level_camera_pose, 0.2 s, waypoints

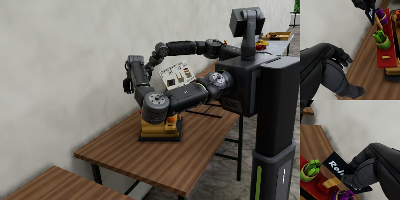R -59 419 1377, -3 100 -1, -100 -3 7, 0, tips 13 30 104, 17 43 106, 4 42 104, -11 41 103, -23 40 92. L -117 418 1190, 0 100 0, 44 0 -90, 54, tips 13 -6 105, 18 -73 106, 4 -72 105, -10 -73 102, -23 -75 92. Base. Camera 728, -3 36 93, 100 9 0
R485605594497600499400497507000t500500500i500500500m500500500r500500500l500500500 L471605547500600500544500410054t500500500i500500500m500500500r500500500l500500500 B500500500

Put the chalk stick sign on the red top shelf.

R485607594498600500400498506000t501509497i500498498m500498499r500499499l500500501
